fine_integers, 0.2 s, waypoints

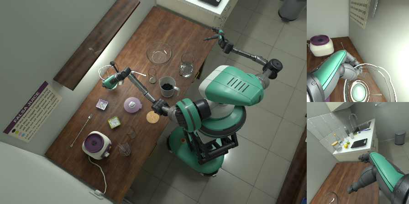R 560 -234 328, 71 50 -50, 57 -82 -1, 96, tips 15 -12 123, 21 106 124, 4 106 125, -13 107 122, -28 104 102. L 568 588 232, 59 34 -73, 49 -87 0, 0, tips 16 -40 124, 21 -51 126, 4 -50 125, -12 -47 121, -28 -49 109. Base. Camera -323 518 1794, 35 -11 -93, -39 -92 -4
55957,-23440,32840,-23752,-7297,-13596,9600,1499,-1209,12305,2109,10570,12422,396,10637,12531,-1254,10676,12160,-2816,10440,10220,56812,58792,23171,-26710,-7035,-10521,0,1588,-3958,12373,2117,-5110,12574,371,-5016,12524,-1236,-4703,12146,-2774,-4860,10871,0,0,0

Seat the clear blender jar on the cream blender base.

55908,-23496,32853,-23746,-7295,-13604,9600,1492,-1200,12307,2112,10562,12425,393,10631,12533,-1256,10666,12164,-2816,10434,10224,54281,60604,24384,-26874,-6925,-10549,0,2528,-9168,8051,1714,-1573,10282,581,-3225,11435,-1103,-4016,11723,-2766,-4857,10872,1,19,3
